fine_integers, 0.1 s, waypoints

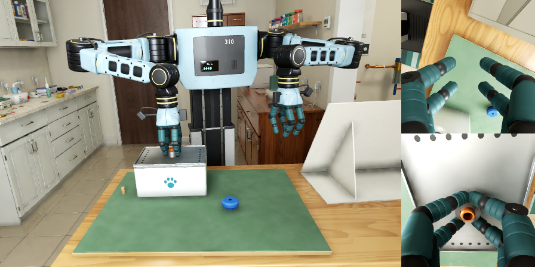R 401 -217 124, 4 1 -100, -98 22 -4, 0, tips 19 -6 128, 19 7 128, -19 11 130, -19 -11 130. L 417 134 160, 1 -1 -100, 97 23 1, 28, tips 18 22 131, 19 -23 131, -19 -22 131, -19 22 131. Base. Camera 1193 -246 416, -95 14 -29, 16 99 -4
40102,-21743,12401,-19420,24167,-223,0,1916,-584,12771,1857,683,12834,-1857,1144,12970,-1857,-1130,13039,41652,13424,15977,19360,24580,-10,2819,1824,2179,13088,1857,-2260,13080,-1857,-2196,13072,-1857,2213,13083,0,0,0

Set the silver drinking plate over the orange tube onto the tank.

40075,-21728,12037,-19480,24217,-74,59,1816,-485,12671,1857,-67,12434,-1857,-56,12370,-1857,220,12340,41635,13451,15979,19395,24622,19,2802,1819,2172,13092,1857,-2249,13086,-1857,-2182,13076,-1857,2203,13089,-8,6,2
